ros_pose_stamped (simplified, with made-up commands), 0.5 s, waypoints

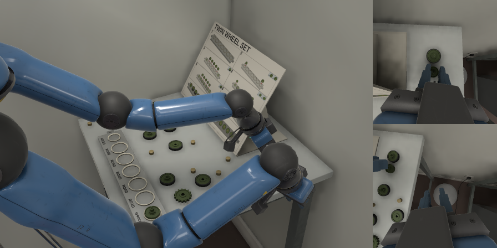R 668 -258 878, 48 13 -87, 26 -97 0, 24. L 750 -69 851, 48 -13 -87, -26 -96 0, 22. Base. Camera 131 -711 1596, 38 71 -59, 87 -49 -4
right_pose: {position: {x: 0.6681, y: -0.2576, z: 0.8785}, orientation: {x: -0.958, y: -0.127, z: -0.255, w: 0.035}}
right_gripper: {position: 0.0244}
left_pose: {position: {x: 0.7501, y: -0.0693, z: 0.8511}, orientation: {x: 0.958, y: -0.128, z: 0.255, w: 0.036}}
left_gripper: {position: 0.0221}
base: {forward: 0.0000, left: 0.0000, turn_left: 0.000}

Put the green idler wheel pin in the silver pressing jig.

left_pose: {position: {x: 0.7501, y: -0.0691, z: 0.8312}, orientation: {x: 0.958, y: -0.128, z: 0.256, w: 0.036}}
left_gripper: {position: 0.0001}
base: {forward: -0.0001, left: 0.0000, turn_left: 0.000}
